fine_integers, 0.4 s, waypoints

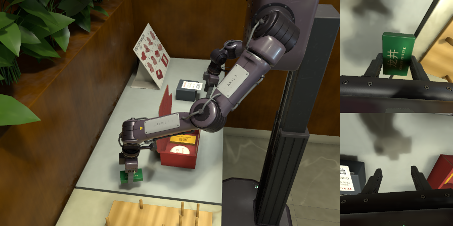R 261 -277 141, 21 7 -97, -19 98 3, 59. L 544 276 76, 12 3 -99, -31 95 -1, 53. Base. Camera 245 1082 1027, 13 -79 -60, -99 -15 -2
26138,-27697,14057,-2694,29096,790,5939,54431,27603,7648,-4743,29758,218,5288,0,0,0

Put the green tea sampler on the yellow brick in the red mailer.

26136,-27705,14067,-2694,29094,793,5939,46296,28596,12284,-1991,29735,-161,4283,2,-15,2
